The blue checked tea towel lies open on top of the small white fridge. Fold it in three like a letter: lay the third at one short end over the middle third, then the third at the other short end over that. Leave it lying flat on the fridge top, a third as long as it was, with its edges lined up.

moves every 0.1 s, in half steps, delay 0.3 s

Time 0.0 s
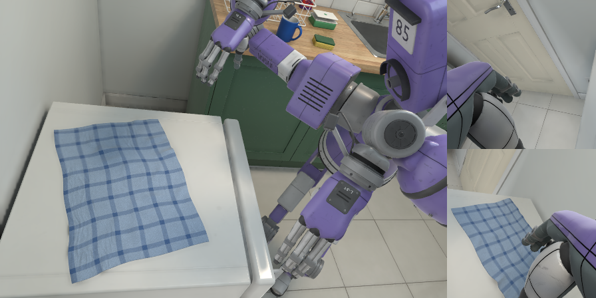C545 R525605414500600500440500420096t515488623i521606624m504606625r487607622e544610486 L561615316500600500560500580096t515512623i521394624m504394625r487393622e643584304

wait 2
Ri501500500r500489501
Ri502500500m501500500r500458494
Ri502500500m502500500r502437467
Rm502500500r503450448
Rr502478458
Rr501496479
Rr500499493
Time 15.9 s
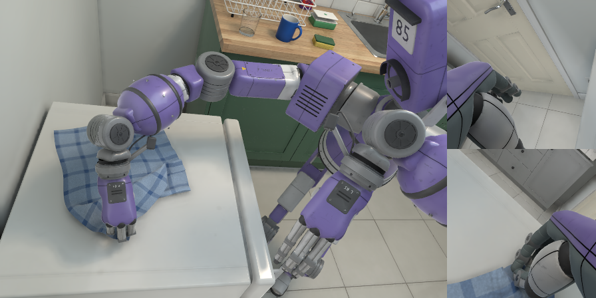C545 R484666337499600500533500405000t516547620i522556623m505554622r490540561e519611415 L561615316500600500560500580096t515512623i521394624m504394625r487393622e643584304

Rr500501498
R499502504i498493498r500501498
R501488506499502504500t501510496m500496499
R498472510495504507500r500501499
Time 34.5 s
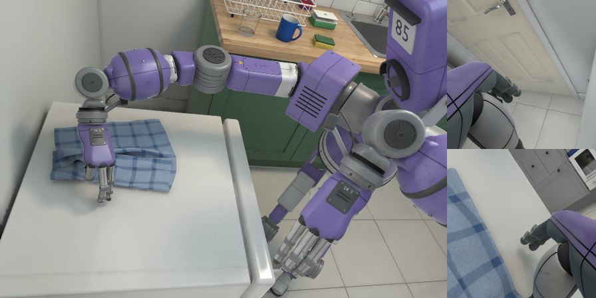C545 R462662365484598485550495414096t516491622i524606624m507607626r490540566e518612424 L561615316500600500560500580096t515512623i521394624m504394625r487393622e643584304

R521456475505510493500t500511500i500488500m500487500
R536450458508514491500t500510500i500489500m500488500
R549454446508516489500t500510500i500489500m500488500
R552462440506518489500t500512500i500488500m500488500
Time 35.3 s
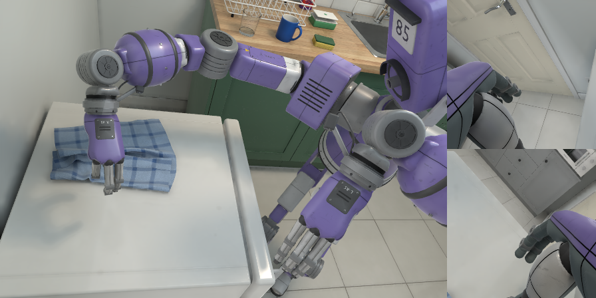C545 R475642351493600495534497406046t515516625i524577626m507579625r490540566e519600425 L561615316500600500560500580096t515512623i521394624m504394625r487393622e643584304

R531492465503508492500t501505498i500495499m500495499r500500499
R521494473503506496500t500502500i500499500m500498500r500501500
R513498486t500505499i500498499m500498499
Rt500499500i500502500m500500501r500500501
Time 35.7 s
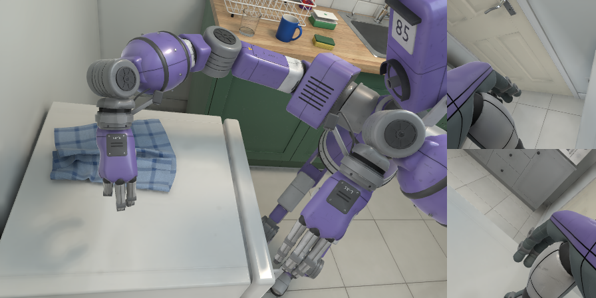C545 R483639342499600499527499404040t515519625i524573626m507575625r490540566e520598422 L561615316500600500560500580096t515512623i521394624m504394625r487393622e643584304

hold
hold
R485500514500506498500t500501501i500498501m500497500
R470500529500512498500t500508500i500492500m500492499
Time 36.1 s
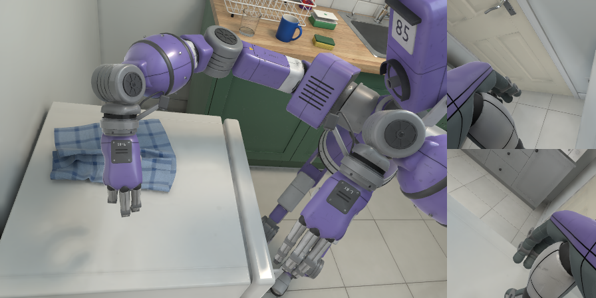C545 R485639340499600500525500403036t515522624i524572625m507573625r490540566e520597421 L561615316500600500560500580096t515512623i521394624m504394625r487393622e643584304

R450504548500520500500t500511500i500488500m500488499
R436510559500526500500t500504499i500498499m500497499r500500499
R429516566500530500500t501510498i499496499m499495499r500500497
R431522566500530500500t500502500i500497500m500497500r500500499
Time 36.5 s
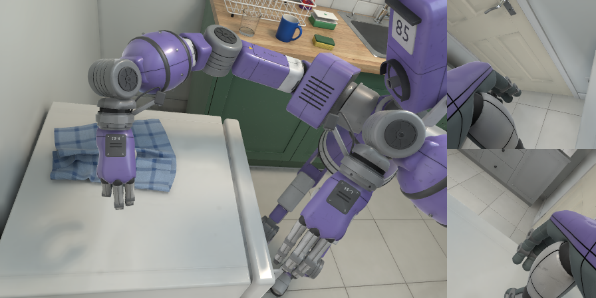C545 R480639345500600500517500401023t515528624i524565625m507565625r490540567e520597424 L561615316500600500560500580096t515512623i521394624m504394625r487393622e643584304

R431530566500530500500i500497501m500497501r500500501
R435538563500530500500t499497501i500501501m500501501
R438548560500530500500t500508498i499497499m500496499r500500499
R445556553500528500500t500500501i500499500m500499500r500500501
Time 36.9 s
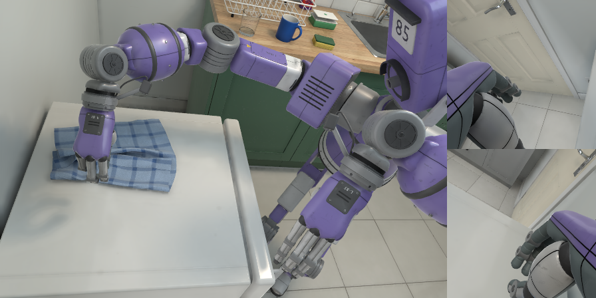C545 R467643357501600500498500400013t516533623i523562625m506561625r490540565e519599429 L561615316500600500560500580096t515512623i521394624m504394625r487393622e643584304

R456560541502526502500t500503499i500497499m500498499r500500499
R471560527502522502500t501508497i500494498m500496498r500500498
R485548514500516500500t500499500i501500500m500501500r500500501
R493538507500512500500m500502501r500500501
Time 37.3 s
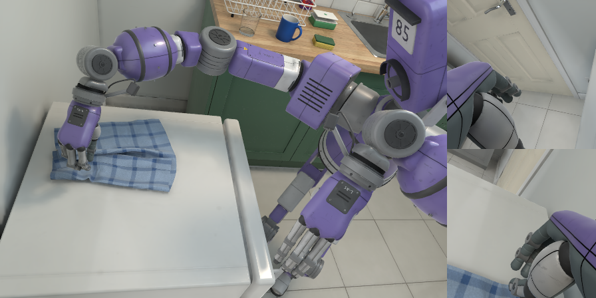C545 R454655370501600500475500403010t515534624i523560625m506559625r490540566e519604433 L561615316500600500560500580096t515512623i521394624m504394625r487393622e643584304

R498520502
R500508500
Rt500499501
hold
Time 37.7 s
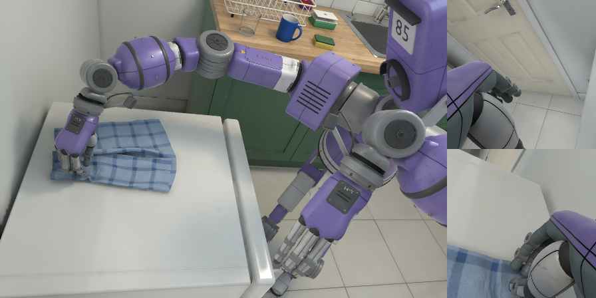C545 R452663372501600500467500406010t515535623i524560625m506560625r490540566e519607434 L561615316500600500560500580096t515512623i521394624m504394625r487393622e643584304

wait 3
R502504498
R502506498
R502506500
R500504500
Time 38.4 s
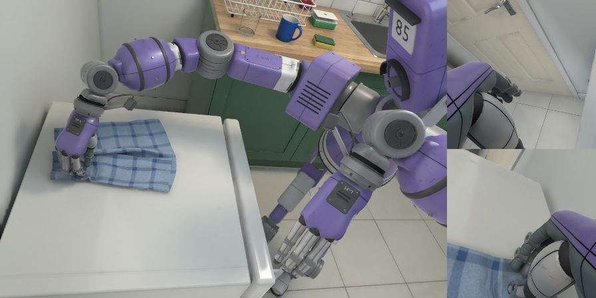C545 R452663372500600500467500406012t515533625i524560625m506560625r490540566e519607434 L561615316500600500560500580096t515512623i521394624m504394625r487393622e643584304

R500506500
hold
hold
hold
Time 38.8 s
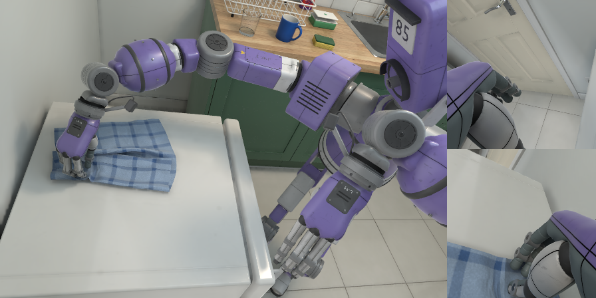C545 R452664372500600500467500406012t515533625i524560625m506560625r490540566e519608435 L561615316500600500560500580096t515512623i521394624m504394625r487393622e643584304

R500502502
R500504502
R500504500
R500504500
R500504500
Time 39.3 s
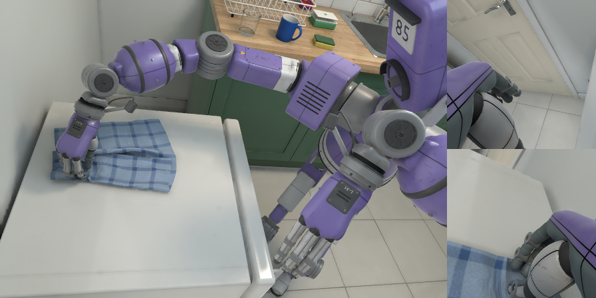C545 R452665372500600500467500406012t515533625i524560625m506560625r490540566e519608435 L561615316500600500560500580096t515512623i521394624m504394625r487393622e643584304

hold
hold
hold
hold
